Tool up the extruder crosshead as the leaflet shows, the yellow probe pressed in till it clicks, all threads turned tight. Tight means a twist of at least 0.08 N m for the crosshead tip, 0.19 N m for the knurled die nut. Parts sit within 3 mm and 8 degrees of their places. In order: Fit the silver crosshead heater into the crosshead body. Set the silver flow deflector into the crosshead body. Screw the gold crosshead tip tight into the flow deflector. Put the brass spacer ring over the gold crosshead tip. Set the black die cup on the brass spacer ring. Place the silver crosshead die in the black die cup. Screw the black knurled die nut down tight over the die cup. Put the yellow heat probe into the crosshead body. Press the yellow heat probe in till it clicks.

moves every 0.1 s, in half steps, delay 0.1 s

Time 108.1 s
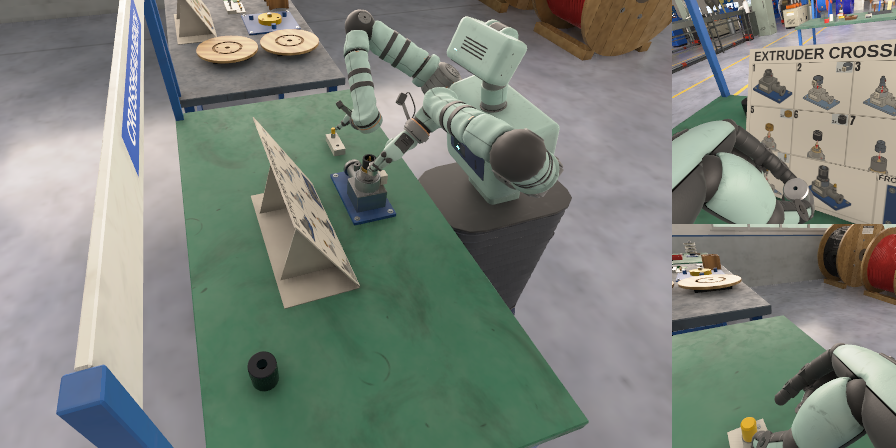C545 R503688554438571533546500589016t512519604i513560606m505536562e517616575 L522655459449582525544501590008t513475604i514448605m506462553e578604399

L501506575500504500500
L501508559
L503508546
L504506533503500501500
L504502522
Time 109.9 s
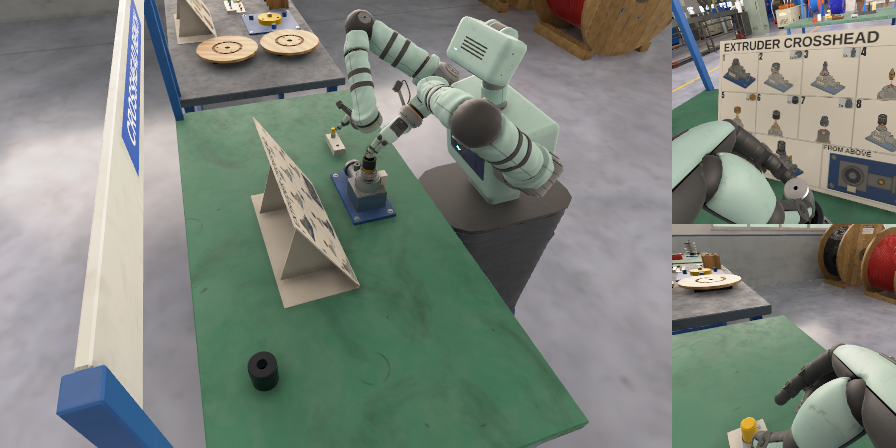C545 R503688554438571532546500589016t512519604i513560606m505536562e517616575 L522659479449582527546499589008t514475604i514448605m506462553e564602420

L502512499
L502514499
L504512499
hold
hold
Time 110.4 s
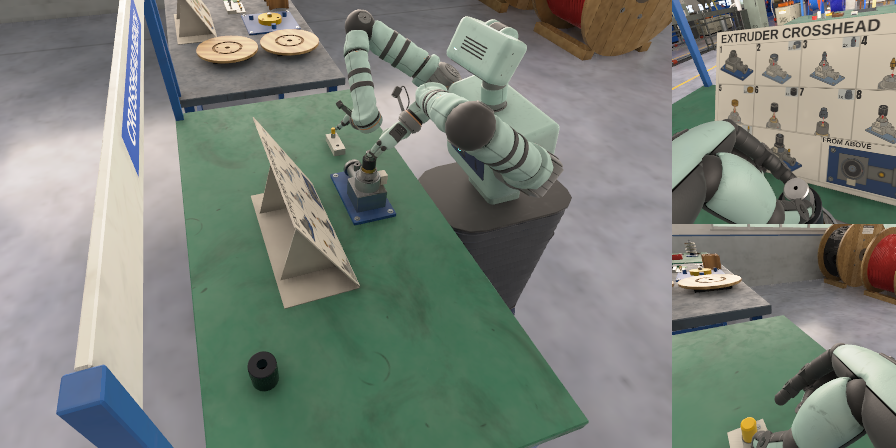C545 R503688554438571532546500589016t512519604i513560606m505536562e517616575 L522663479449582527546499589008t514475604i514448605m506462553e562604420

L502498499
hold
Lt501491498i500508498
Lt500497499i500503499
Lt500501500i500499500
Lt500501500i501499500
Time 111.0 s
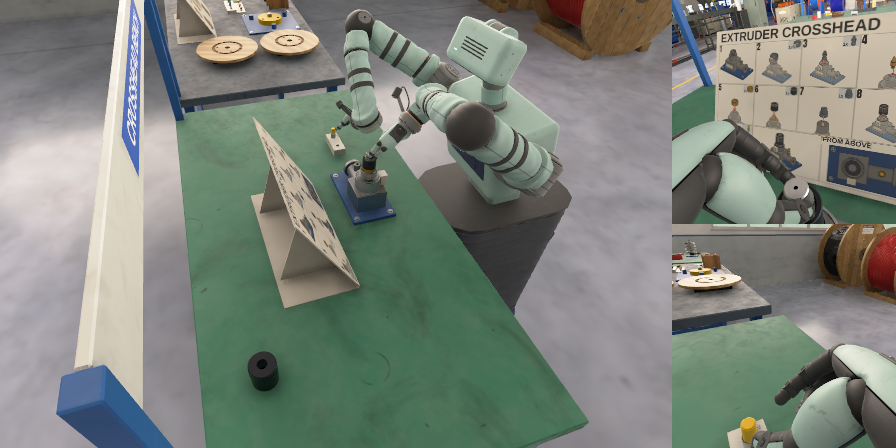C545 R503688554438571532546500589016t512519604i513560606m505536562e517616575 L522663479449582527546499589008t514476605i513448605m506462553e562604420

Lt500502500i500498500
Lt500502500i500498500
Lt500505500i500494500m500500501
Lm500501505
Lt499502500m500502506
Li499498500m500501506
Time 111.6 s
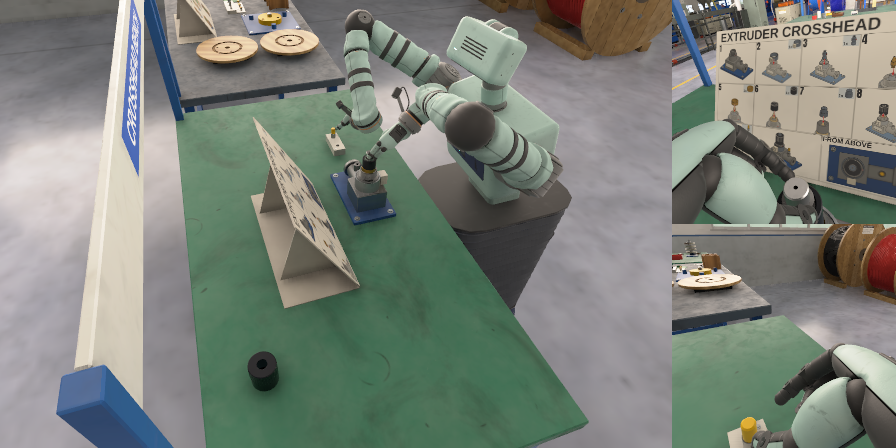C545 R503688554438571532546500589016t512519604i513560606m505536562e517616575 L522663479450582527546499589016t514481605i514442605m506462554e562604420

L504496499m500500505
L507482497
L510468494
L512466480
L509468462t500502500i500498500
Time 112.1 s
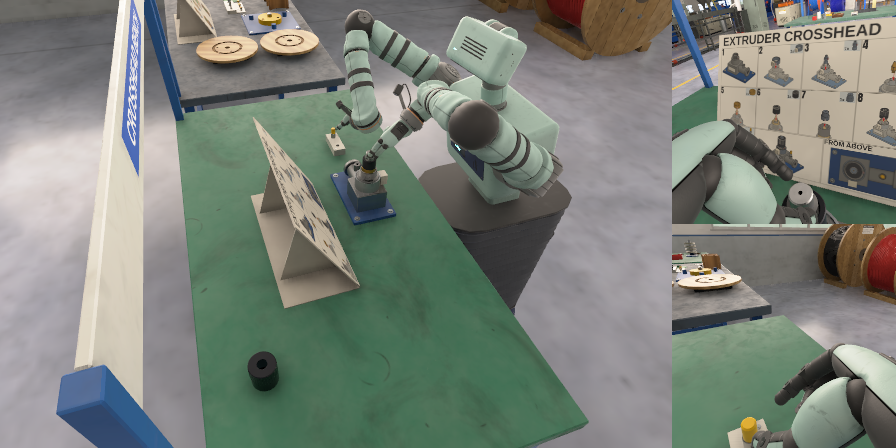C545 R503688554438571532546500589016t512519604i513560606m505536562e517616575 L523660479450582527546499589017t513481605i513440605m506463562e564602419

L504470428501500502500t500508500i500492500
L500472399501500504500t500513500i500487500
L497476381502500506500t500517500i500484500
L494480374503500507500t500514500i500487500
L489484371503500507500
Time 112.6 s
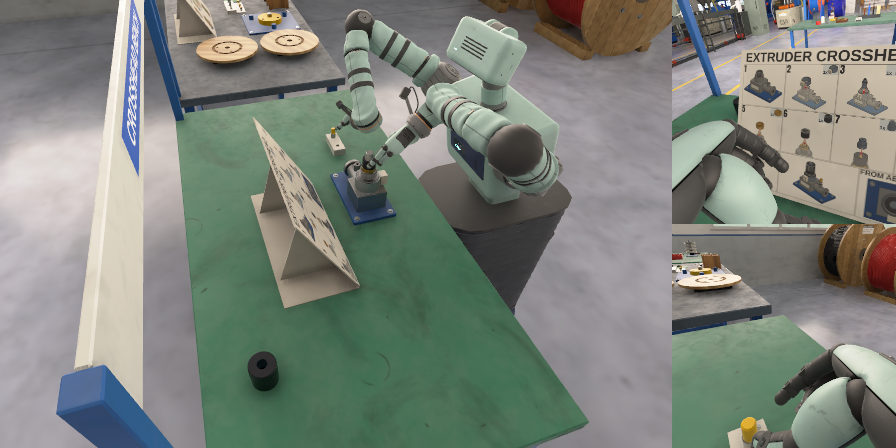C545 R503688554438571532546500589016t512519604i513560606m505536562e517616575 L523653457448580529547499588035t513493605i513427606m506463562e580604398

L485488373504498509500
L481492372504496511500
L475496374504494509500
L472502376502492510500
L469506379502488510500
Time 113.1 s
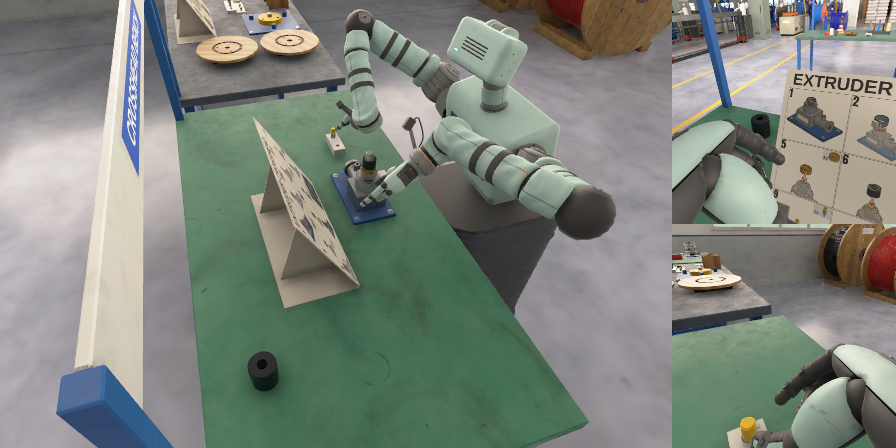C545 R503687554437571532546500589016t512519604i513560606m505536562e517616575 L517651422441575531545499589048t513502605i513420606m506463562e606620377

L465512381502482506500
L459516383501478504500
L454522387500476504500
L451526390499474503500e468506500
L448532393498474501500
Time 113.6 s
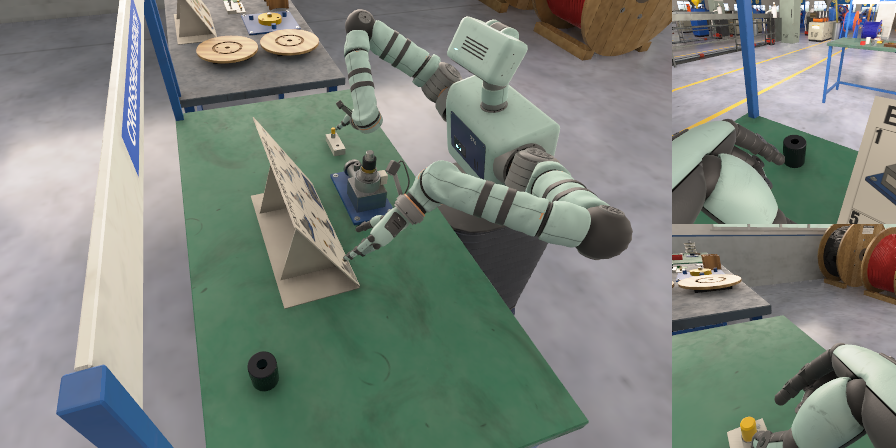C545 R503687554437571532546500589016t512519604i513560606m505536562e517616575 L506655388433571522531500595048t513502605i513420606m506463562e613627374

L443534397498474501500
L437542402501474502500
L433550408501474502500
L430558418498476501500
L426566430498480501500
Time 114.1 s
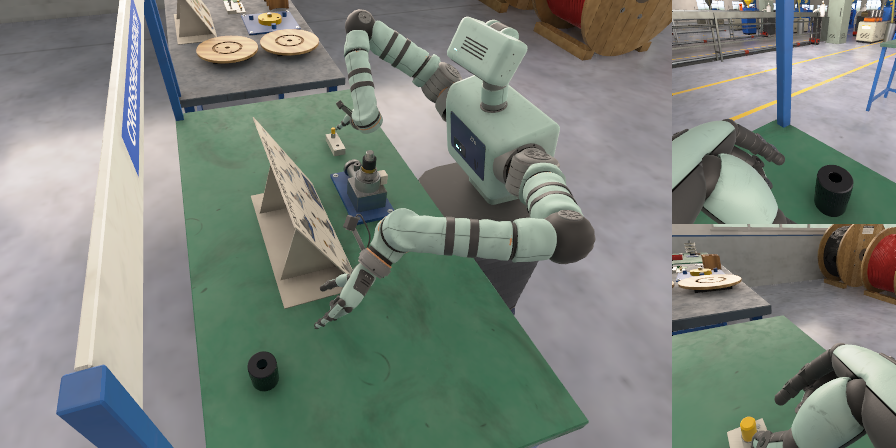C545 R503687553437571532546500589016t512519604i513560606m505536562e517616575 L490667358430571506508499600048t513502605i513420606m506463562e597631375

L427570449499486503500
L431570466499490503500
L447554486499494503500
L465536503
L483516506
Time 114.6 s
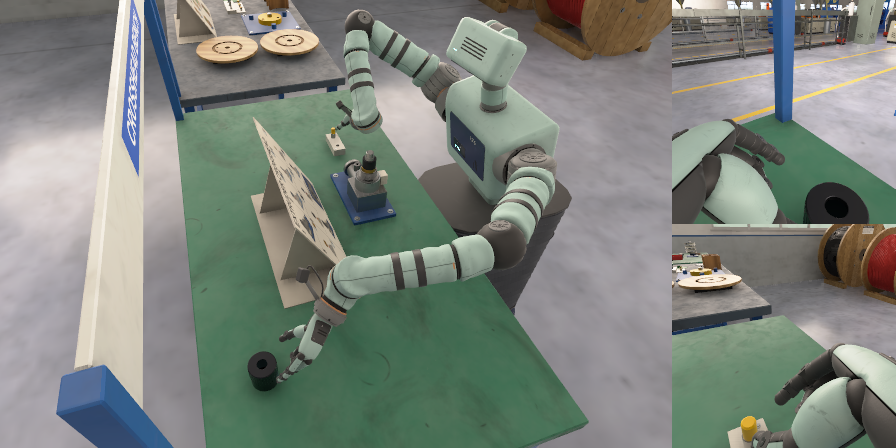C545 R503688553438571532546500589016t512519604i513560606m505536562e517616575 L472686344430571498497500600048t513502605i513420606m506463562e575643381

L496502506
hold
hold
hold
hold
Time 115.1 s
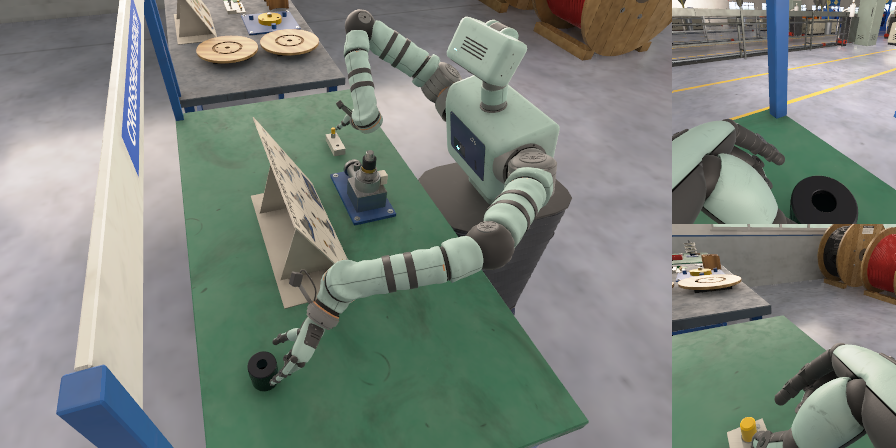C545 R503687554438571533546500589016t512519604i513560606m505536562e517616575 L470688344429571497496500600048t513502605i513420606m506463562e573645383

L502496506
L502494506
L501494504
hold
hold
L496506501
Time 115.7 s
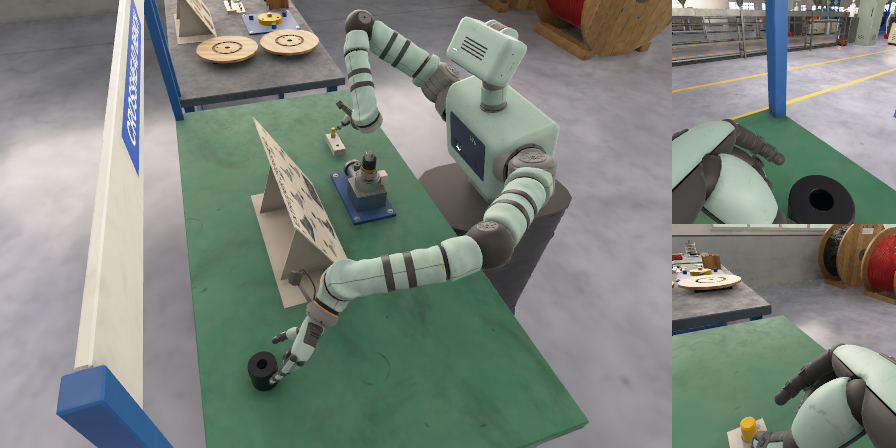C545 R503687554438571532546500589016t512519604i513560606m505536562e517616575 L469688345429571497496500600048t513502605i513420606m506463562e572645383

L488516502t500498500i500501500
L482522503t500496500i500504500
L479524502
L482518503t500496500i500503500
L489510504t500497500i500503500
